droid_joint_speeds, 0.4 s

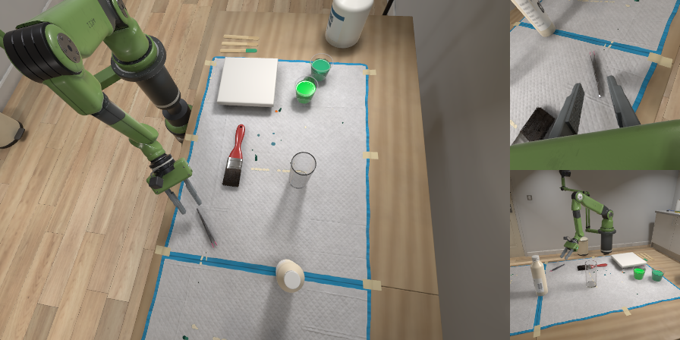R joints 22 60 127 146 70 -21, 460 -133 811, 80 -9 -60, -12 -99 -1, 40. Camera 692 -13 1466, -30 13 -94, 60 80 -8

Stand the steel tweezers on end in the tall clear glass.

[-0.02, 0.27, -0.23, 0.02, 0.05, -0.02, 0.82]
